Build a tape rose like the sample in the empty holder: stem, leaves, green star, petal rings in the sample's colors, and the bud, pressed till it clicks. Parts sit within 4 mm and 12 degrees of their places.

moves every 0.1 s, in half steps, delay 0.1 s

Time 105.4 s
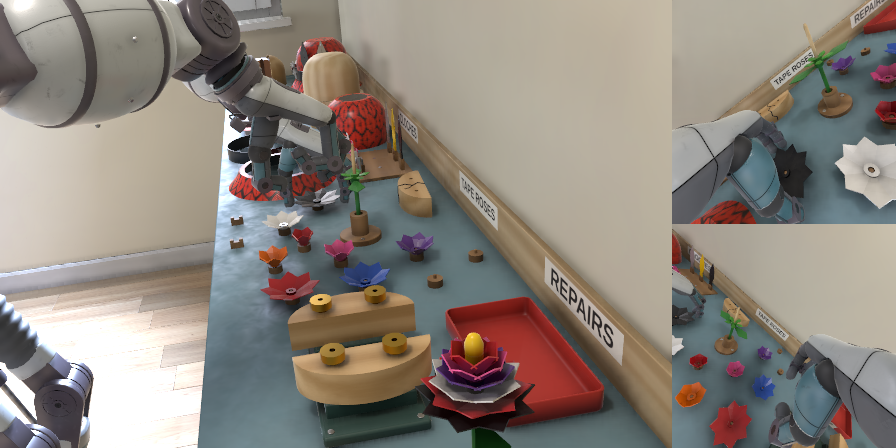C523 R483577466500600500592500538026t524526633i525590635m509554593e398509356 L477618561503600500400503503093t522499654i533386655m509385654e387534657

hold
L500500500
Li500502500m500502500
Lt500496500i500505500m500505500
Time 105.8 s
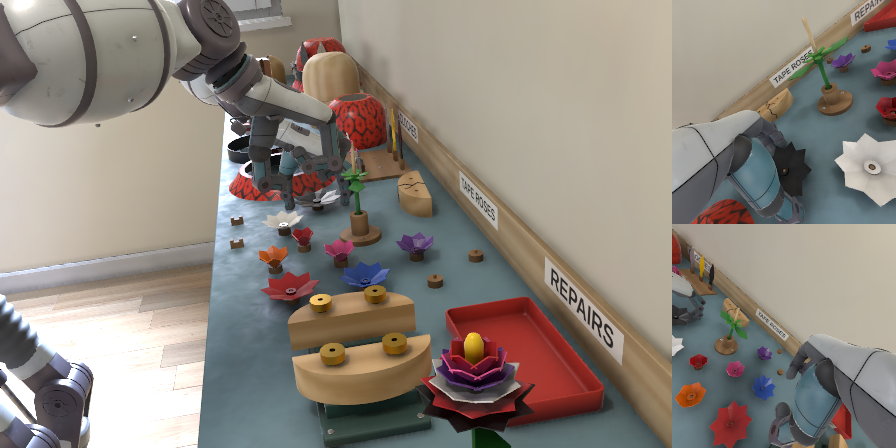C523 R483577466500600500592500538026t524526633i525590635m509554593e398509356 L477619561503600500400503503093t522499654i533386655m509386654e387534656

Lm500505500
Li500505500m500505500
Lt500497500i500504500m500504500
Lt500497500
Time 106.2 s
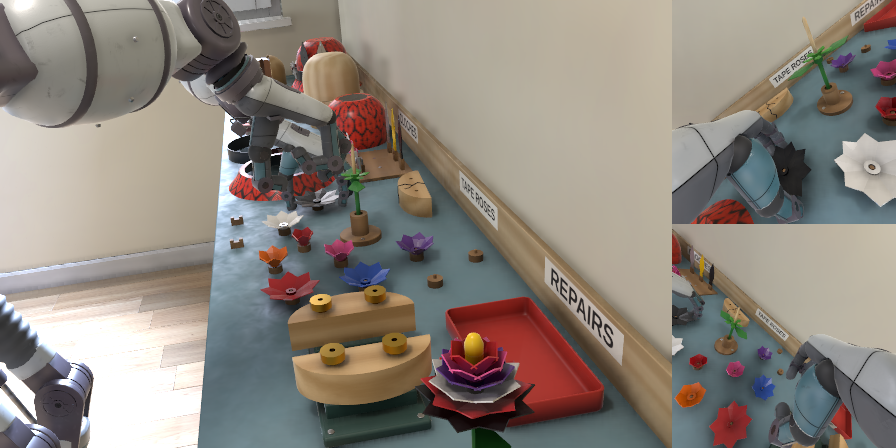C523 R483577466500600500592500538026t524526633i525590635m509554593e398509356 L477620561503600500400503503083t522495654i533392655m509392654e387534656

Lt500496500
Lt500501500
Lt500501500i500501500m500501500
Lt499500500
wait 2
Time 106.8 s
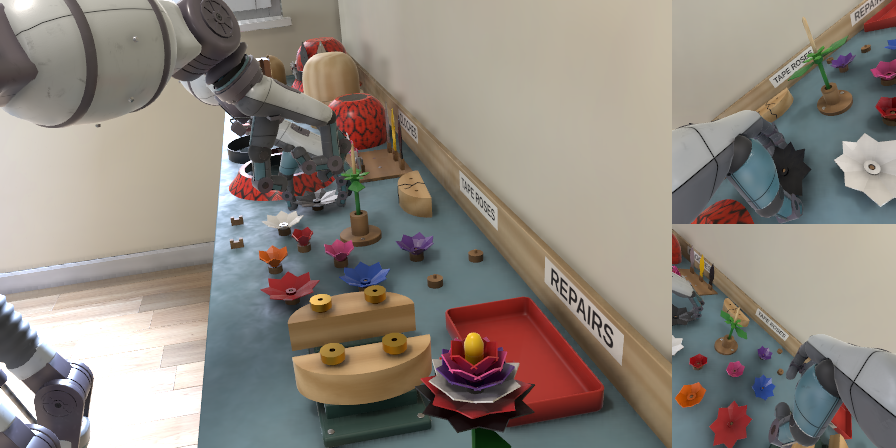C523 R483577466500600500592500538026t524526633i525590635m509554593e398509356 L477620561503600500400503503079t521493654i533394655m509394654e387534656

hold
hold
Lt501500500
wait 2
L500486500
L501472499500498500500
L504460493e510482502
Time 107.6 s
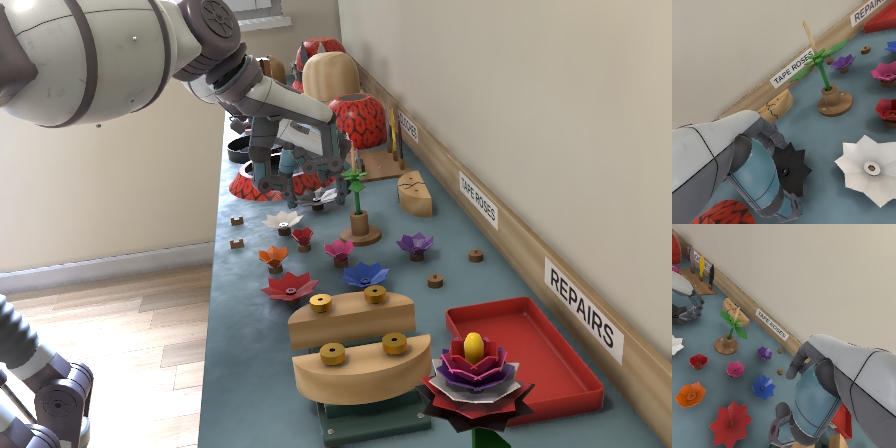C523 R483577466500600500592500538026t524526633i525590635m509554593e398509356 L477617561503600500400503503078t522493654i533394655m509394654e387534657

L507454485500498500500e517480497
L516440471500496500500
L523432461
L529426455499496501500
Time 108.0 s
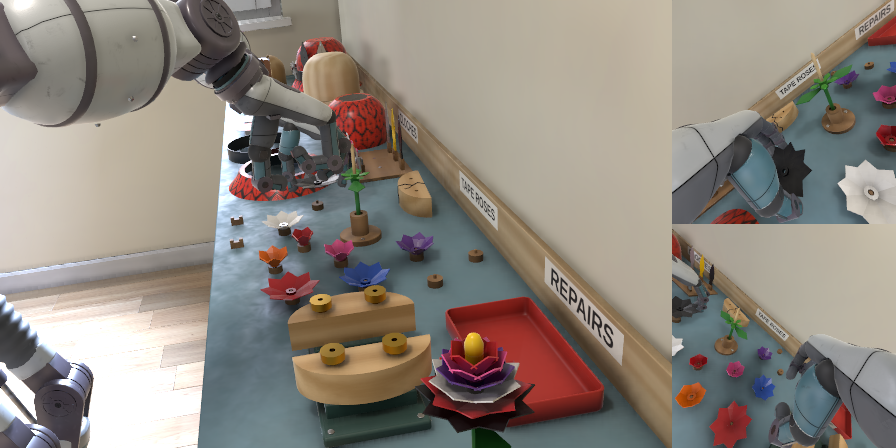C523 R483577466500600500592500538026t524526633i525590635m509554593e398509356 L479606557504600500400504501078t522493654i533394655m509394654e390531656

L531424451499494501500e553480468
L535422450500494500500e557476464
L536424451503496500500e556478460
L538426453501496501500e555478459
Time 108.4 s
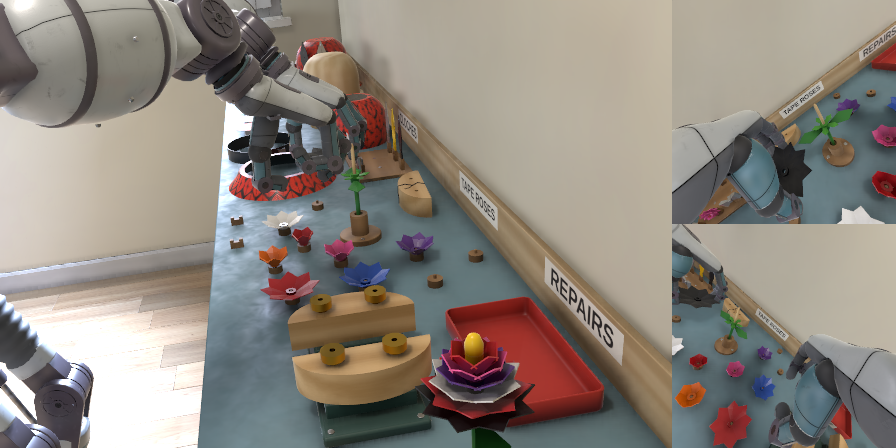C523 R483577466500600500592500538026t524526633i525590635m509554593e398509356 L486590546503600499400503497078t522493654i533394655m509394654e401527649

L538428453500494500500e553478457
L535438455e549480458
L532446461500496500500
L525460471
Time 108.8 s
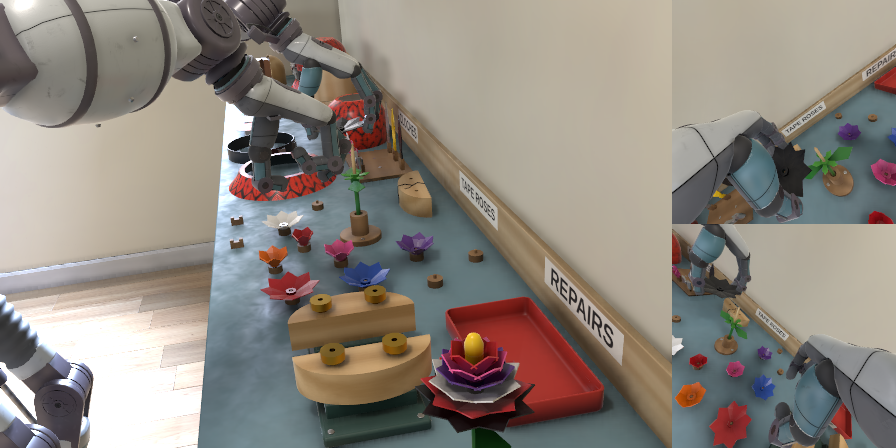C523 R483577466500600500592500538026t524526633i525590635m509554593e398509356 L494575537503600500400503493078t522493654i533394655m509394654e412522640

R500498500 L517472481
L507488490
hold
L500498500
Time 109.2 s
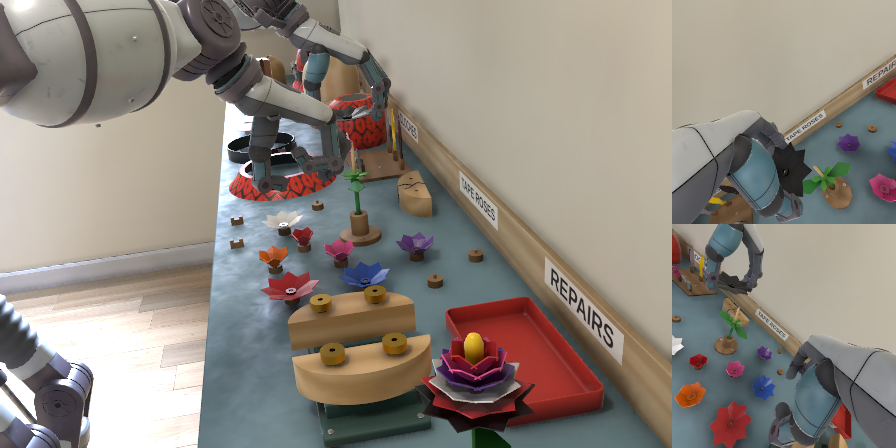C523 R483577466500600500592500538026t524526633i525590635m509554593e398509356 L497570533502600500400502493078t522493654i533394655m509394654e417520635

hold
L500500500
hold
L500504492
